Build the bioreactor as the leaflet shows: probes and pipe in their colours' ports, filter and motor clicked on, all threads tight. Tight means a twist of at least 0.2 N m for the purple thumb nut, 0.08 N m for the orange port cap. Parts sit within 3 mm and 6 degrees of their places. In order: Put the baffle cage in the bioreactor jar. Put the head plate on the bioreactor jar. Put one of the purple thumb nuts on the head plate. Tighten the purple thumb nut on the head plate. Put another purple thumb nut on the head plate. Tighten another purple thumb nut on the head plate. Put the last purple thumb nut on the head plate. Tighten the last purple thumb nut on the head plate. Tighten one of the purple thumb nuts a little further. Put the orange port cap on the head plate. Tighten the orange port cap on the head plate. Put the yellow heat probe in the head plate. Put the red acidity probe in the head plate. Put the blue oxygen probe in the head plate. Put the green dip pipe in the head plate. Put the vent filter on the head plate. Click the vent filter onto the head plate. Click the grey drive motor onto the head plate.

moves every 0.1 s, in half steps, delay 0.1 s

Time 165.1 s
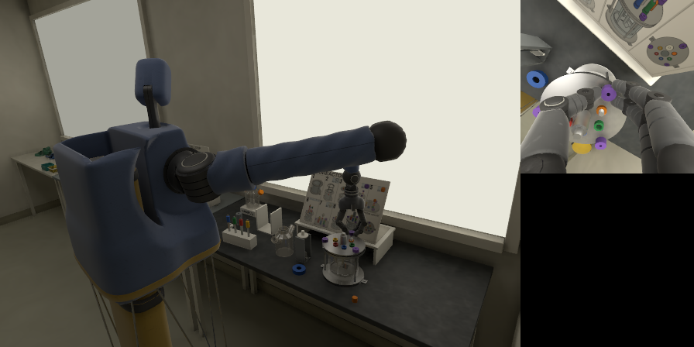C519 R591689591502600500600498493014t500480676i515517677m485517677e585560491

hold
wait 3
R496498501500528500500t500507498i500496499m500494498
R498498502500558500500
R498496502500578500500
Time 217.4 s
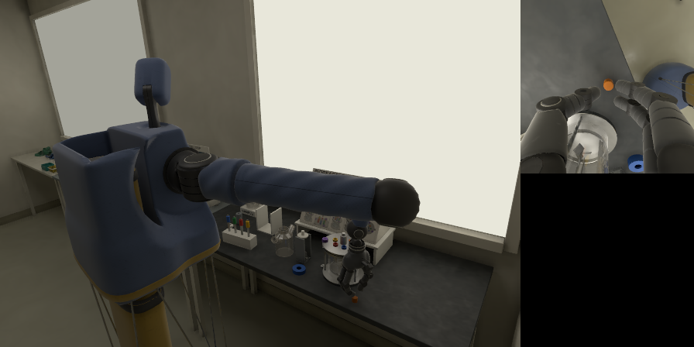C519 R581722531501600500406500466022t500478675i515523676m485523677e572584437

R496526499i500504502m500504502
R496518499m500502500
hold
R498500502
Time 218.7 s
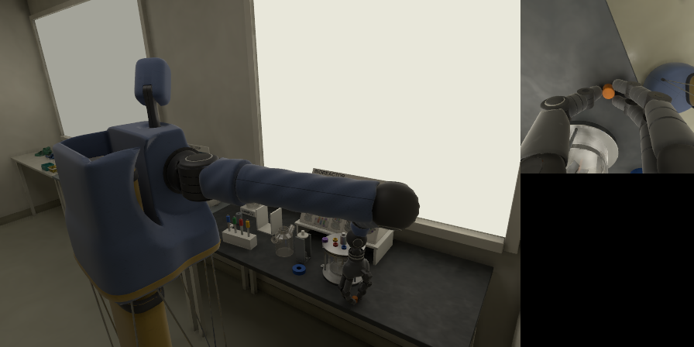C519 R581730531501600500406501466014t500481677i515517679m485518678e573587439

Rt500500499i500499499m500495500
Rm500495500
Rm500498500
Rt500506499i500496499m500499499
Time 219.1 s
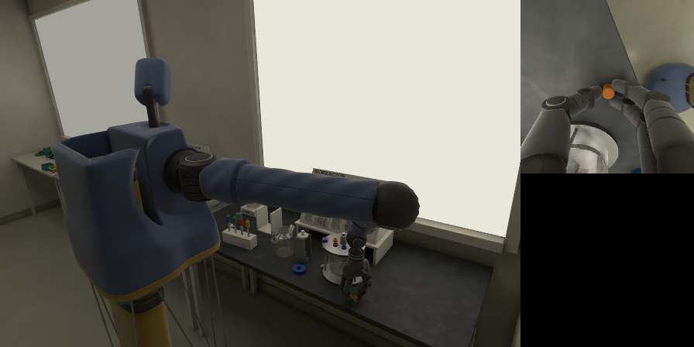C519 R581730531501600500406501466012t500480677i515517678m485514678e573587439

Rt500509497i500494498m500497498
R498494500500498500500m500496498
R498478500500496500500i500493498m500495498
R498456502500488500500
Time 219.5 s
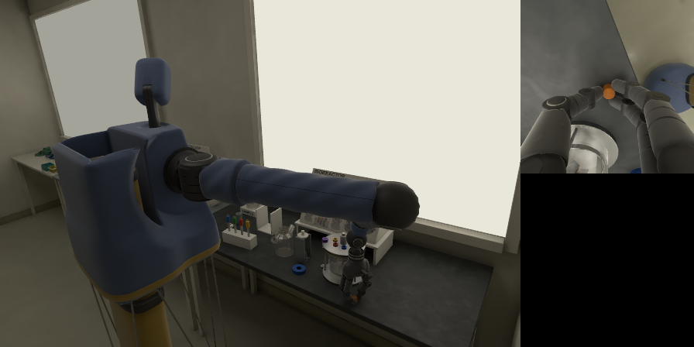C519 R581729531501600500406501465010t500483676i515516678m485514678e573586438

R499432504500464500500
R501414506500440500500t500507498m500494498
R510402514500426500500t500508497i500492497e492466487
R517398523500418502500t500509497i500491497m500493497e500464502
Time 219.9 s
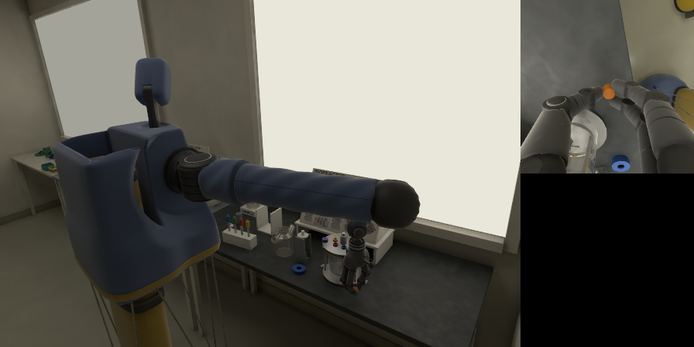C519 R582714532501600501422501438010t500483676i515516678m485514678e571581434

R525396532498414502500e506460511
R530402539498414500500
R535408550500416500500
R534414558500416502500
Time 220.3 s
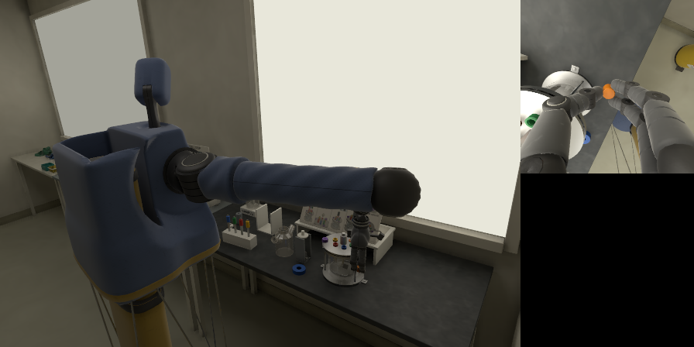C519 R587695538501600501467501406009t500483676i515515678m485513677e572575436

R528422569498416500500e525456560
R522428580500414500500e527454575
R509440588500416500500e526458579
R496452592500418500500e525460587
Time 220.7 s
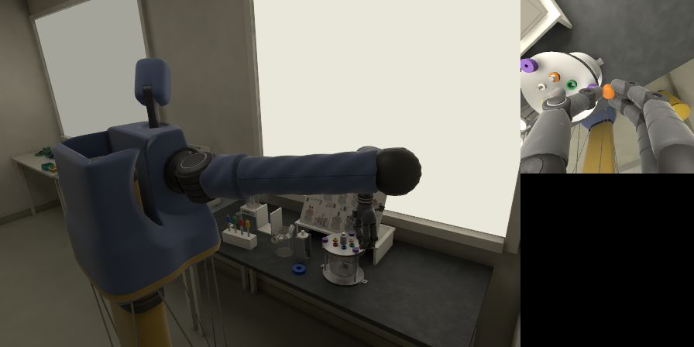C519 R594679552500600501529501404009t500483676i515515678m485513677e576566449

R485468589500424498500e519448586
R476484581500432500500e516454583
R472500565500442500500e512476565
R474512549502452500500e509496546
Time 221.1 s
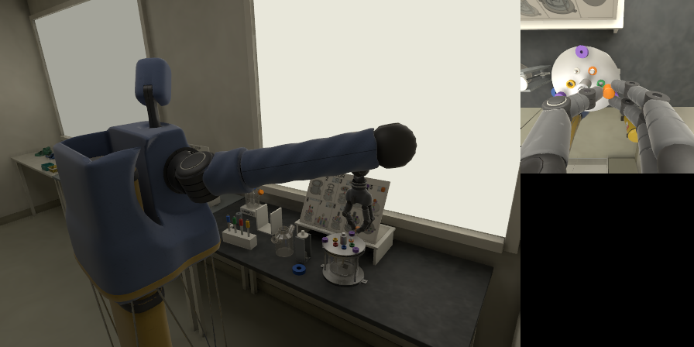C519 R591672571500600500576500435009t500483676i515515678m485513677e581555468

R481520530502464500500
R490518515502476500500
R495512505500488500500
R496502501500496500500
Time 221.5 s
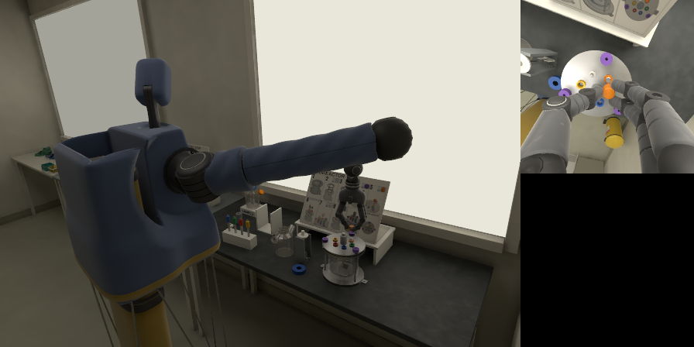C519 R588676579499600500592501460009t500483676i515515678m485513677e582555477

hold
hold
hold
R498502502
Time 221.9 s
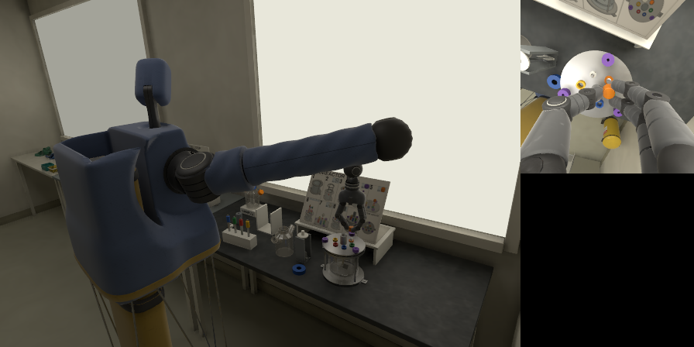C519 R588677579499600500592501461009t500483676i515515678m485513677e582555477

R498508502500502498500
R498510502
R496508499498500498500
R496506499498500498500
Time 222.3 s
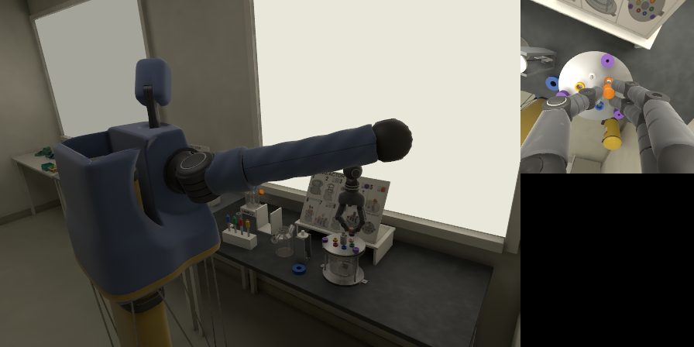C519 R588679579500600500592500460009t500483676i515515678m485513677e583556478

R498508502
R498508502
R496508499
R496508499
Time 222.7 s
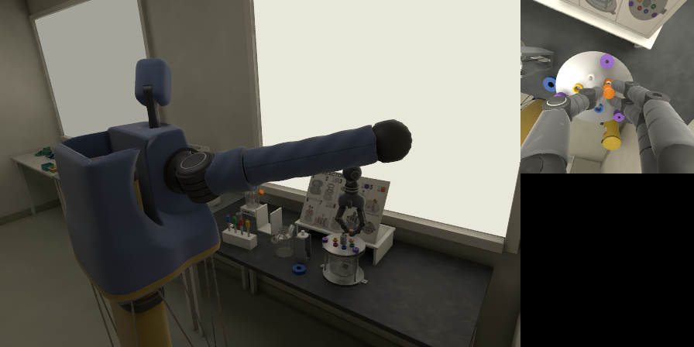C519 R588681579501600500592499460009t500483676i515515678m485513677e583557478

R498508500
R498508502
R496508501
R496508499
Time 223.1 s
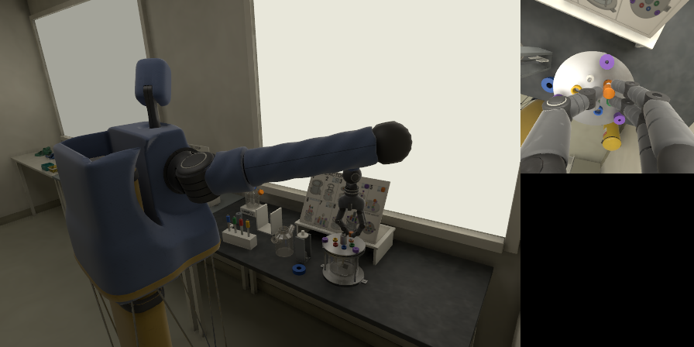C519 R588684579501600499592499460009t500483676i515515678m485513677e583558479

R496508499
R498506500
R498504502
R496504501
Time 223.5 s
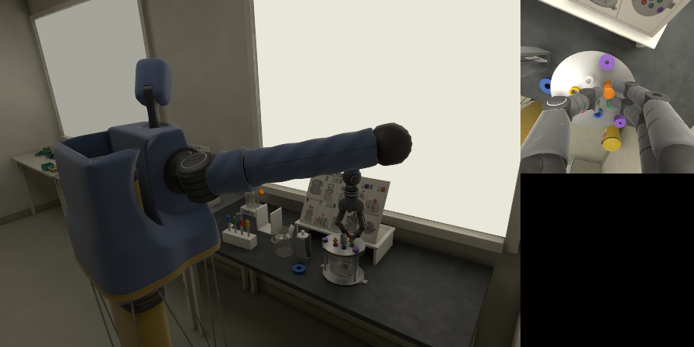C519 R588686579501600500592499460009t500483676i515515678m485513677e584559479

R496502499
R496502499
hold
R496502499
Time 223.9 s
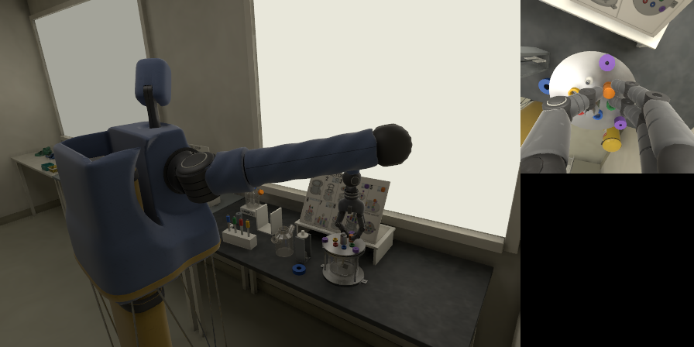C519 R588687579501600500592499460009t500483676i515515678m485513677e584560479

R496502499
R498496500
hold
R496498499
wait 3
R496498499500528500500
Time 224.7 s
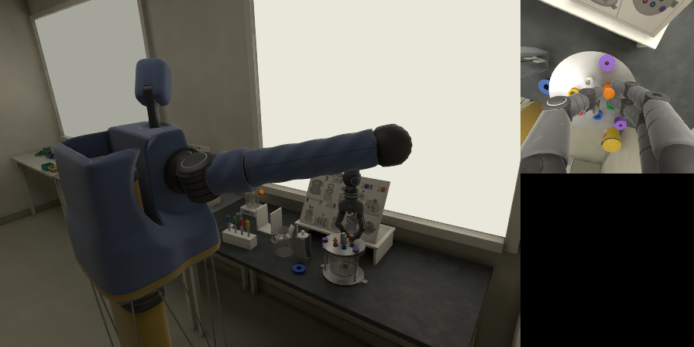C519 R588687579501600500592499460009t500483676i515515678m485513677e584560479

R498498500500558500500
R498498500500576500500
R498498500500584498500e502514500
R498498500500588498500
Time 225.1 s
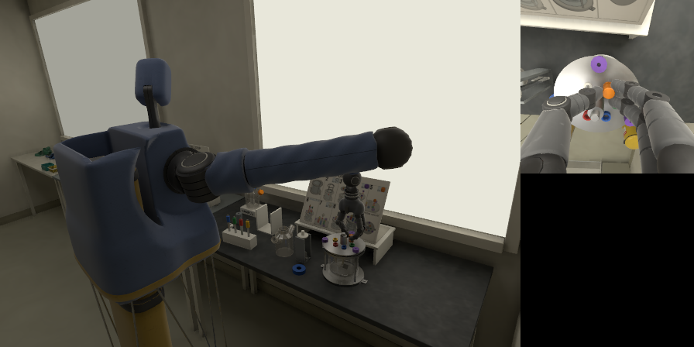C519 R588687579500600500572500431009t500483676i515515678m485513677e584562479

R498498500500582500500m500495499
R498498500500552500500
hold
hold
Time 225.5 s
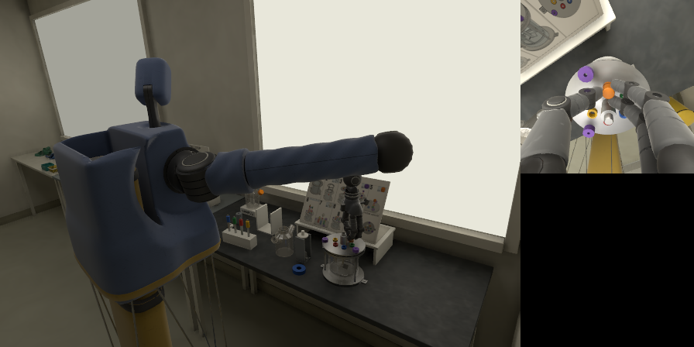C519 R588687580500600500526500403009t500482677i515515678m485513678e584564478

hold
Rt500505498i500496498m500498499
Rt500499500i500499500m500499500
Rt500498500i500502500m500502500
Rt500498500i500503500m500503500
Rt500497500i500504500m500505500
Rt500497500i500504500
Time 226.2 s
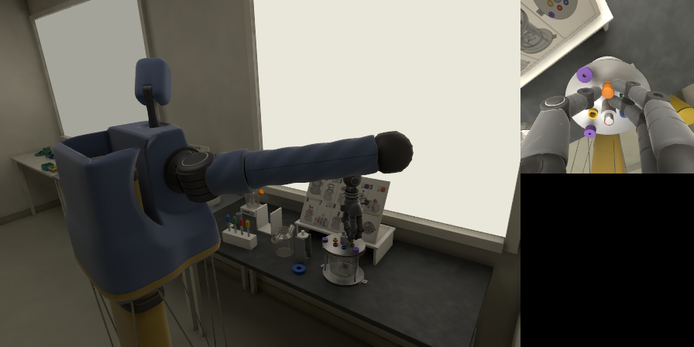C519 R588687579500600500525500403014t500479677i515517678m485514678e584565478

hold
Rt500500499m500503500
R496494499500494500500t500501500m500503500
R496492501500484500500
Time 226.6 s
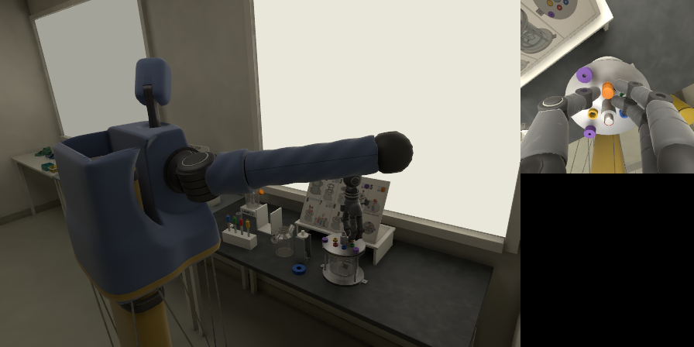C519 R588687579500600500526500404020t500478676i515520678m485519678e584564478

R497490504500460500500e499490506
R499488506500430500500e499484508
R501490506500410500500e499486508
R501496506500406500500e499488506
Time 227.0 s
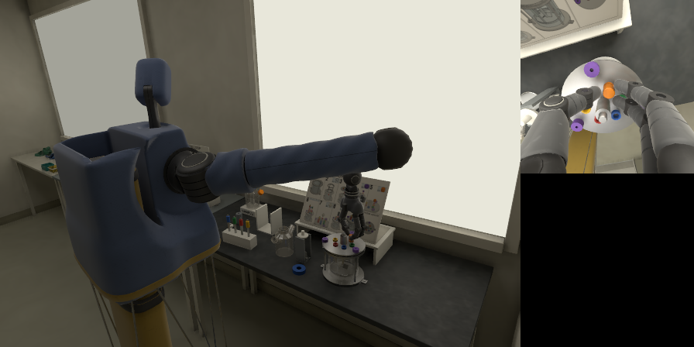C519 R588686580501600500560500420020t500478677i515521678m485520678e584562479

R499502504500404500500
R497502506500402500500
R493504503500424500500e501494506
R496500501500464500500
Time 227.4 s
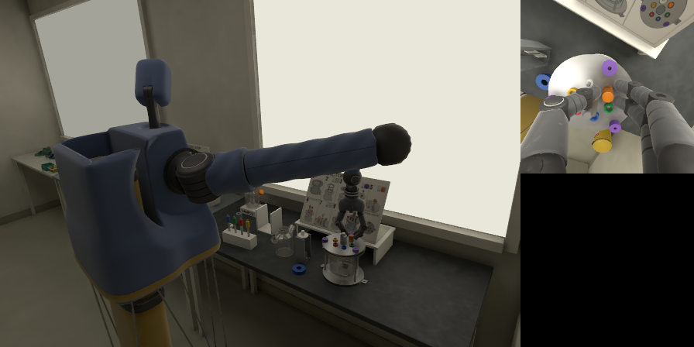C519 R589687581501600500597499478020t500478677i515521678m485521678e584560481

R496498499500490500500
R496498499
hold
Rt500506500i500494500m500501500
hold
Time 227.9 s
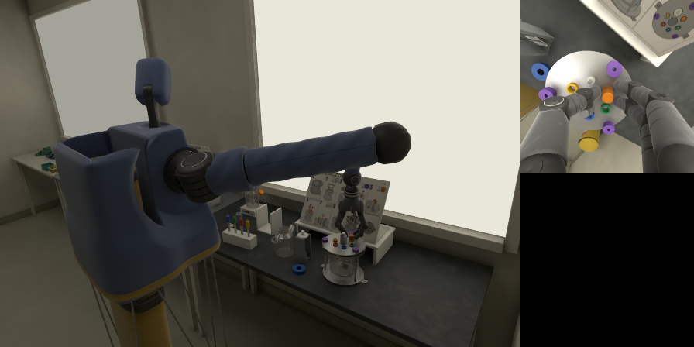C519 R588687581501600500599499487020t500478677i515521678m485521678e584559482

hold
Rt500500499i500494499
Ri500494500
hold
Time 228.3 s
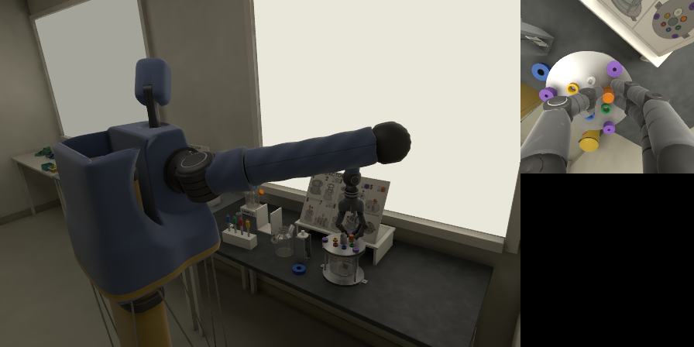C519 R588687581501600500599499487014t500482677i515514678m485522678e584559482

Ri500495500
Rt500502500i500499500m500499500
Rt500505498i500497498m500496499
Rt500509497i500496497m500493498
Rt500506498i500497498m500495499
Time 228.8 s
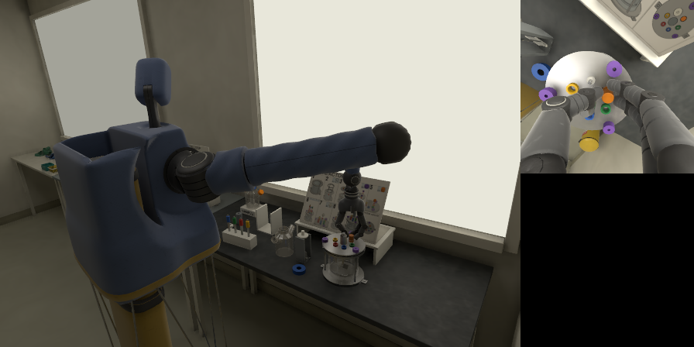C519 R588687581501600500599499487010t500482676i515508677m485521678e584559482

Rt500504499i500499500m500497499
R500496500500522500500t500504499m500496499
R502496498500560500500
R505496497500588500500t500506498i500499500m500495499e501518490
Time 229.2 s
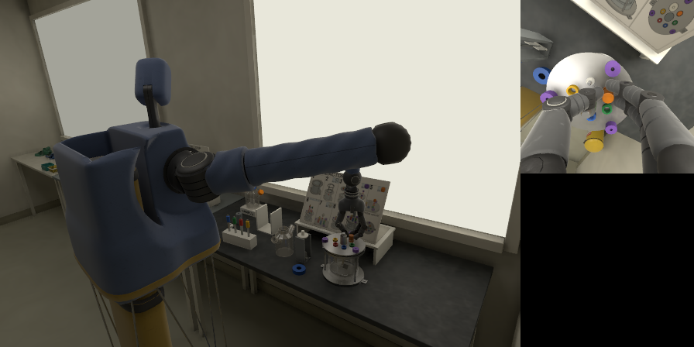C519 R589687581500600500597500475008t500483676i515506677m485520678e584559481

R505498495500596500500t500507497i500498499m500495498
R503498494500598498500t500508497i500497499m500495498e500514486
R501498492500596498500t500509496m500494498
R499496492500596500500t500510496i500498499
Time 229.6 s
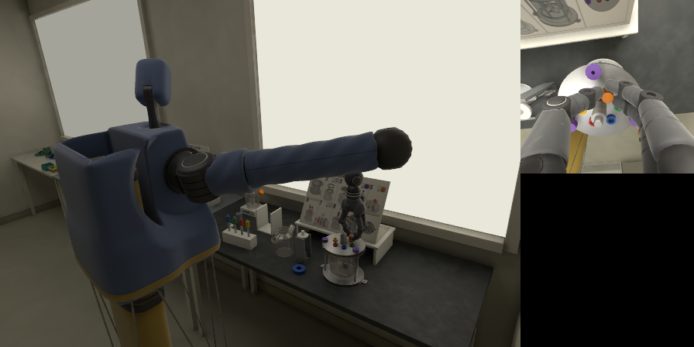C519 R590687580501600501557500418007t500483676i515504676m485519677e584562479

R500498490500600500500
R498498490500598500500e500512488
R495496491500582500500
R495496493498544500500
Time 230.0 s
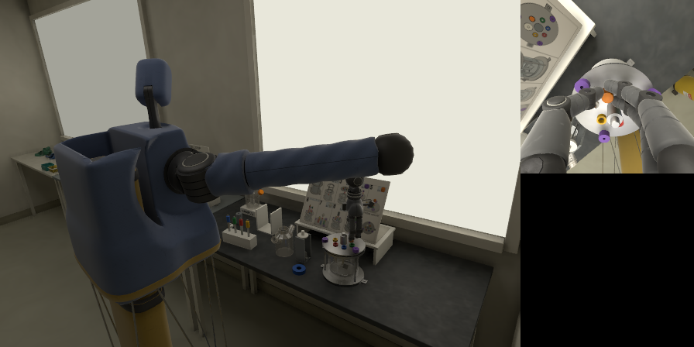C519 R591687579500600501488501401006t500483676i515503675m485519677e584565476

hold
hold
R496496499500500500500
hold
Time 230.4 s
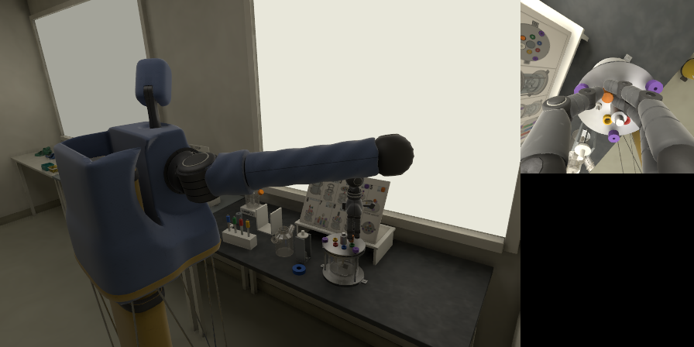C519 R591687579500600501475501403006t500483676i515503675m485519678e584566476

hold
Ri500499500
hold
Rt500504498m500497499
R495496495t500499500i500501500m500501500
R495494495498490500500t500498500i500503500m500502500
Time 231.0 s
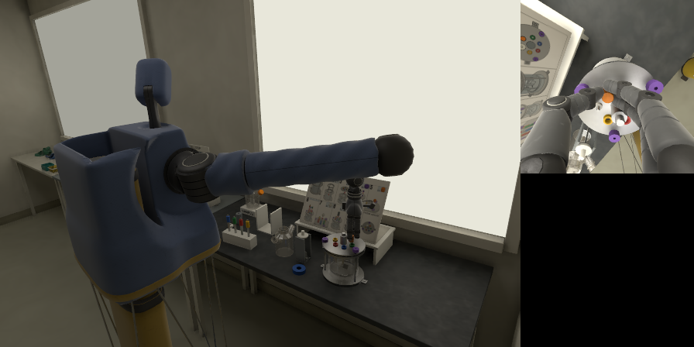C519 R591687579500600501475501403006t500483676i515502675m485519678e584566476

R496492497498478500500t500498500i500504500m500503500
R495492503500456500500t500498499i500505500m500504500
R495490505500428500500m500501500
R495492507500408500500m500498500e500488512
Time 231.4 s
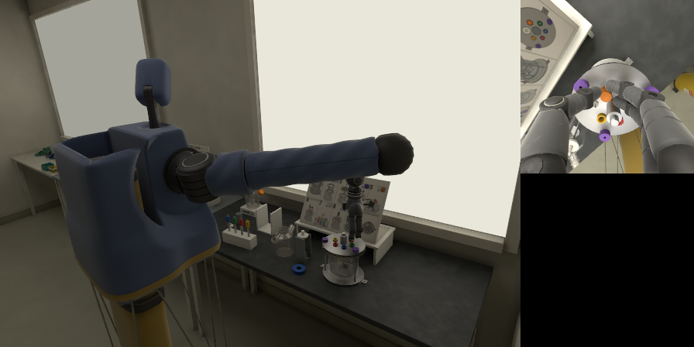C519 R590686579500600500508500400014t500478676i515507675m485523678e584565477

R495494507500402500500e500484514
R495496507500402500500i500504501e500488512
R493498507500400500500i500510502e500492510
R491502507500398500500i500511502e500490510
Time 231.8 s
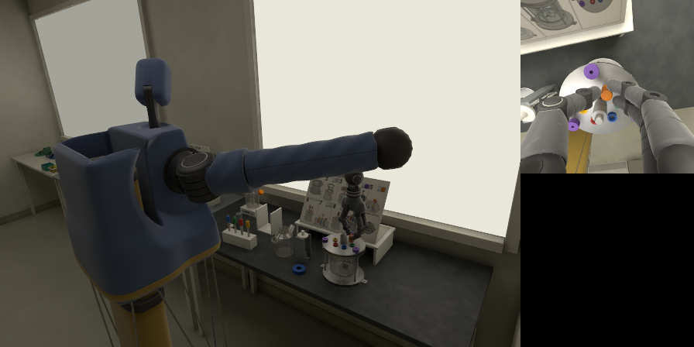C519 R590686581500600500573500432015t500478676i515511676m485520678e584561480

R489504504500400500500t500500501i500509502e500490510
R491502503500410500500m500501500e499490504
R494500501500446500500
hold
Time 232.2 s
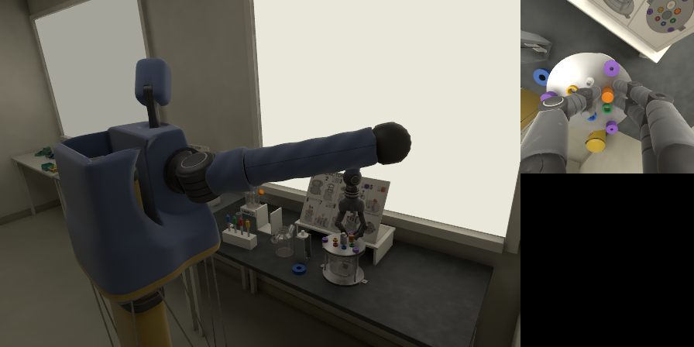C519 R589687581501600500599499484020t500478677i515519678m485520678e584559481

hold
Rt500501500
R496498499500500500500t500506499i500496500m500496500
Rt500506499
Rt500505500i500496500m500500501
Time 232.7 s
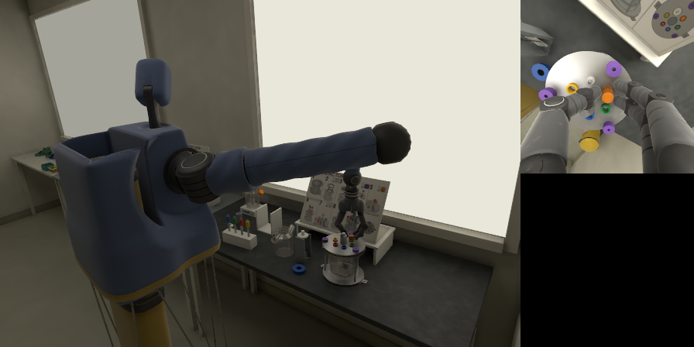C519 R588687581500600500599500487018t500479677i515519678m485521678e584559482

Rt500499500i500496500m500501500
Ri500496500
Ri500496500
Ri500495500
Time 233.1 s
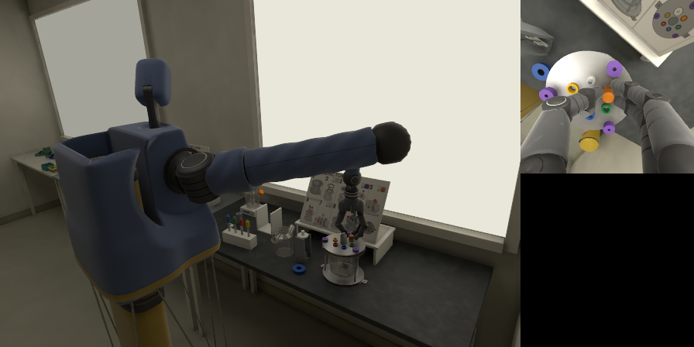C519 R588687581500600500599500487014t500481677i515514678m485521678e584559481

Ri500495500
Ri500495500
Rt500502499i500499499m500498499
Rt500506498i500498498m500495498
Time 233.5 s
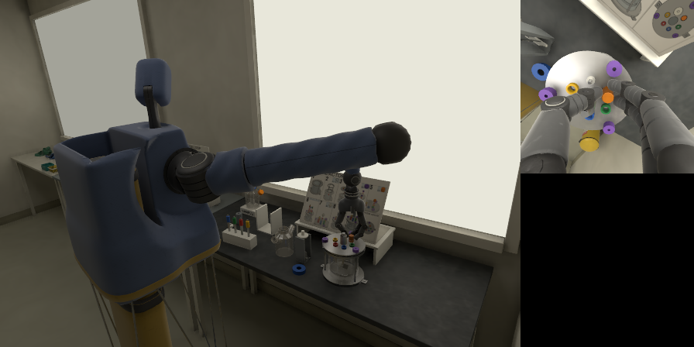C519 R588687581500600500599500487012t500481676i515509678m485521678e584559481

Rt500510497i500496498m500492498
R500496500500526500500i500495498m500492498
R504496499500564500500
R505496497500590498500t500508497m500491497e501516490
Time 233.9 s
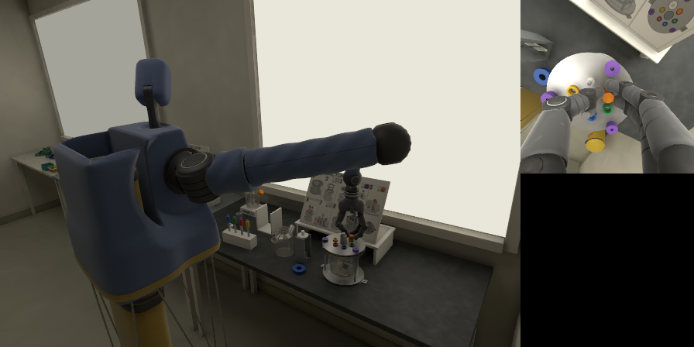C519 R589687581500600500596500473006t500483676i515504676m485519678e584559481

R505496495500596498500
R505496493500596500500i500499500
R503496492500598500500m500492498e500516486
R501496490500600498500m500493498e500512488
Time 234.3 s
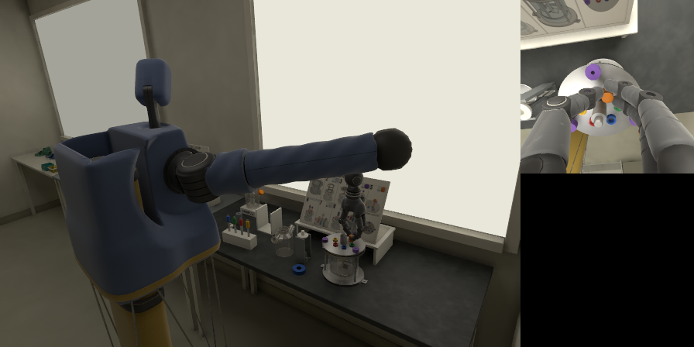C519 R590687580500600500555500417006t500483676i515503675m485518678e584563479

R500496490500598498500e500516486
R498498490500598500500t500510496e500518486
R497498491500580500500
R497496493498542500500
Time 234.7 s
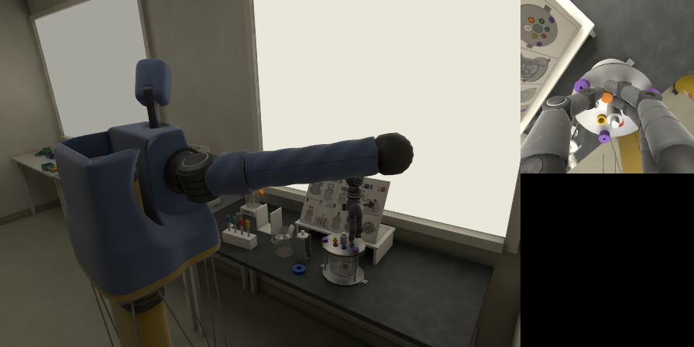C519 R591687579500600501487501401006t500482676i515503675m485518678e584565476

hold
hold
R496496499500500500500
hold
hold
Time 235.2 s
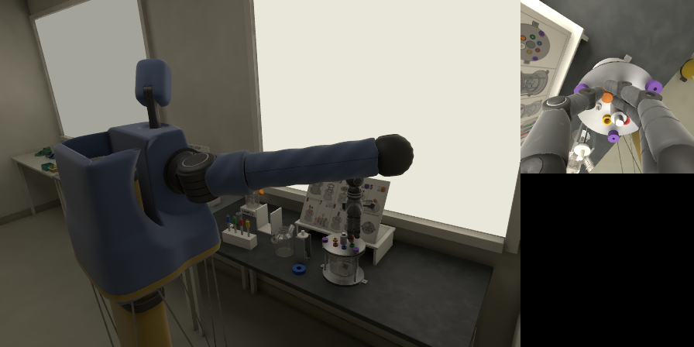C519 R591687579500600501476501403005t500483676i515503675m485518678e584566476

hold
R496496497t500509497m500494498
R497496495500496500500t500504499m500497499
R497494495500488500500t500499500m500501500
R496492497498474500500t500498500i500502500m500502500
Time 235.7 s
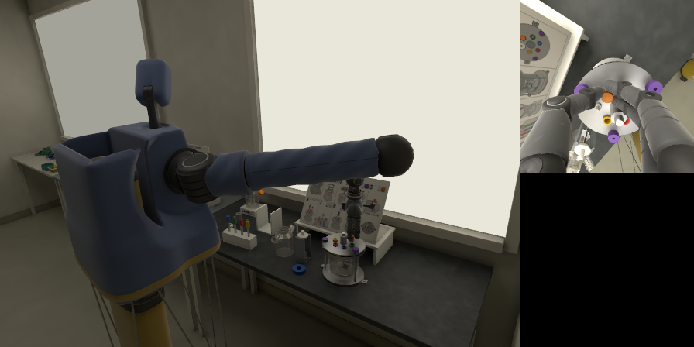C519 R591687579500600501476501403006t500482677i515503675m485518678e584566476

R496490501498444500500t500498499i500504500m500504500
R495490507500418500500t500498499i500505500m500505500e500488512
R493494509500404500500t500498499m500502500e500486510
R493496507500400500500m500499500e500490512
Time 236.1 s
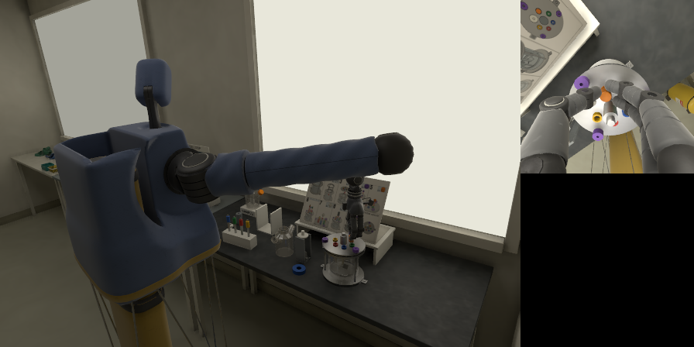C519 R591686579500600500515500401013t500478677i515506675m485522678e584564477

R493498505500400500500t500499500i500507501e499490506
R493500507500402500500t500501500i500511502
R491502505500402500500i500511502
R489504504500400500500e500490510
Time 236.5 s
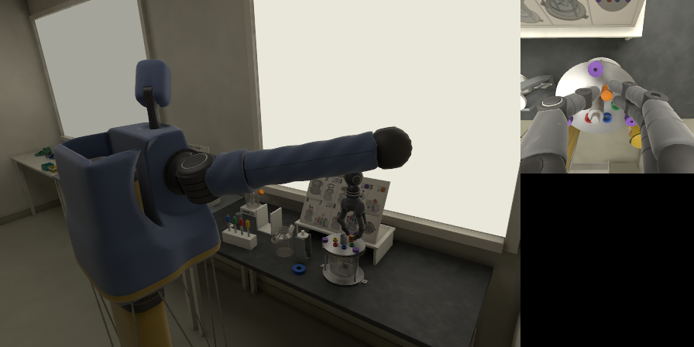C519 R589686581501600500583500445018t500478676i515514677m485521678e584561480

R491502503500422500500i500504501e500492510
R494500501500464500500e500494502
R496498499
R498496500500500500500
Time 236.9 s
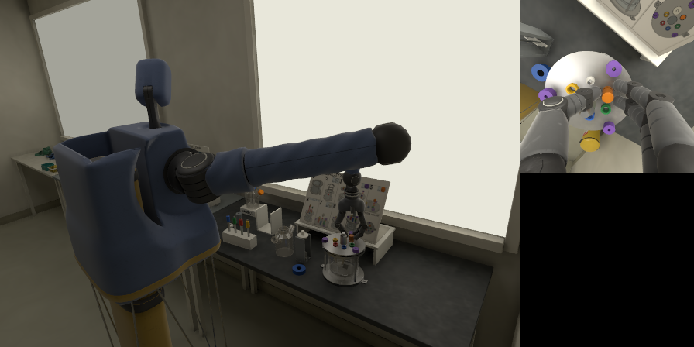C519 R588687581501600500599499486019t500478676i515519678m485521678e584559481

hold
hold
Rt500504500i500496500m500495500
hold
Rt500504500i500496500m500499500
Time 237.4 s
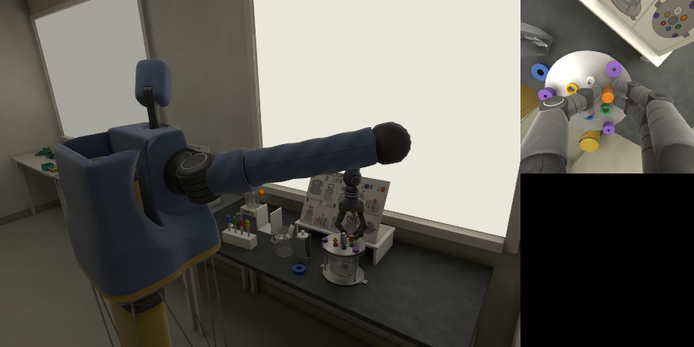C519 R589687581501600500599500486015t500481676i515517678m485519679e584559481

Rt500499500i500496500
Ri500496500m500501499
Ri500496500
Ri500496500
